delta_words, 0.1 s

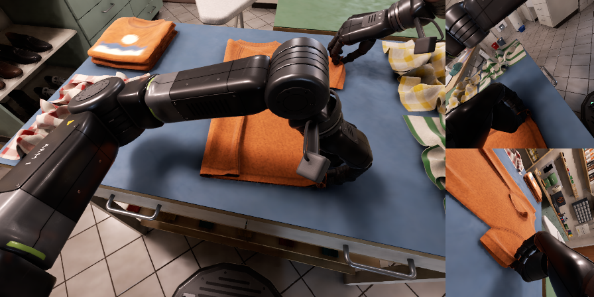R 310 353 518, 6 95 31, -95 -4 31, 0, tips 16 41 122, 21 56 124, 4 56 124, -12 53 122, -28 55 109. L 180 361 175, -2 100 0, -99 -2 14, 1, tips 16 -41 122, 21 -57 125, 4 -57 125, -13 -53 121, -28 -55 109. Base. Head 9 46. Camera 1238, -2 83 56, 100 3 0

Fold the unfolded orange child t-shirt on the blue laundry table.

R left 1 up 14 tipaway 1 tipright 1 open 1t500504499i500497499m500500500r500500500l500500500 L up 8 tipaway 0 close 1t500495498i500504499m500501499r500500500l500500500 B500500500 E499500
